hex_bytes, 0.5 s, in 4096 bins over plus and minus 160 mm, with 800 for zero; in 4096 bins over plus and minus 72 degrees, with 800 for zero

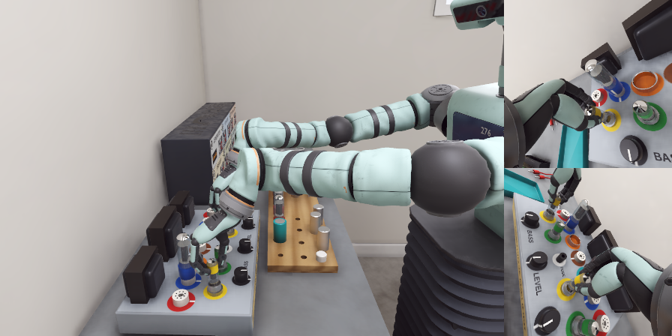R -74 372 704, 3 100 -3, -84 1 -55, 14, tips 13 23 105, 18 51 106, 4 50 105. L -89 375 496, 0 100 1, 88 -1 47, 14, tips 13 -23 105, 18 -50 105, 3 -50 105. Base. Camera 494, -1 35 94, 100 3 0

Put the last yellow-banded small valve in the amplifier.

7FB800813800800800FEF800800800800800800800800800805801800800800800FFC800800800800800800800800800800800800
